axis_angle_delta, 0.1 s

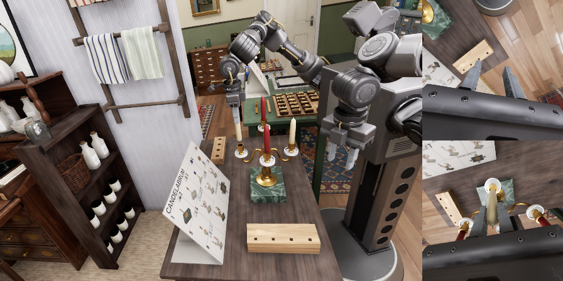R 531 -100 372, -3 1 -100, -31 -95 0, 19. L 339 259 361, -1 -3 -100, -40 92 -2, 41. Base. Camera 718 703 780, -8 -86 -51, -97 18 -15

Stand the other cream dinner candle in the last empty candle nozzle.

right position: 0.1 -0.1 -0.3; rotation: -0.38 0.62 -0.69 0.1; gripper: 0.9
left position: 0.0 0.0 0.0
base: 0.0 0.0 0.0
